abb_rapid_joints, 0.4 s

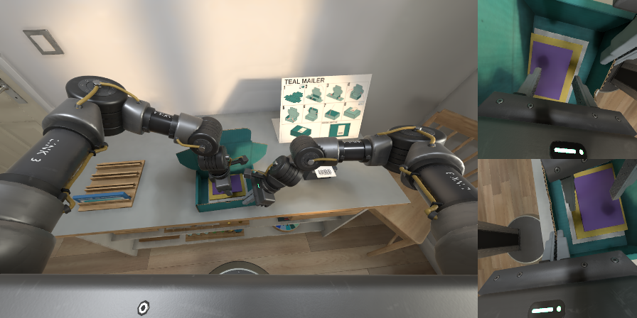R joints 71 28 -100 114 -46 -12 67, 394 -25 59, -7 54 -84, 99 14 0, 3. L joints 87 10 -113 106 -59 -17 100, 459 42 59, 12 -16 -98, -99 -14 -10, 62. Torso joints 776. Base. Head 0 53. Camera 125 0 664, 61 0 -80, 0 -100 0
T_ROB_R: MoveAbsJ [71.0,27.8,-99.6,113.6,-46.3,-12.4,66.8], vmax, fine, tool0;
T_ROB_R: g_MoveTo 2.5;
T_ROB_L: MoveAbsJ [87.0,10.5,-113.1,106.0,-59.1,-16.7,99.6], vmax, fine, tool0;
T_ROB_L: g_MoveTo 61.6;
Set_torso [776.3];
Set_base [0.0,0.0,0.0];
Set_head [0.1,52.7];

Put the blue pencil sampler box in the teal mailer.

T_ROB_R: MoveAbsJ [70.6,27.7,-99.7,113.0,-46.1,-12.4,66.2], vmax, fine, tool0;
T_ROB_R: g_MoveTo 0.0;
T_ROB_L: MoveAbsJ [93.5,19.3,-110.7,116.9,-62.4,-12.8,101.4], vmax, fine, tool0;
Set_torso [777.2];
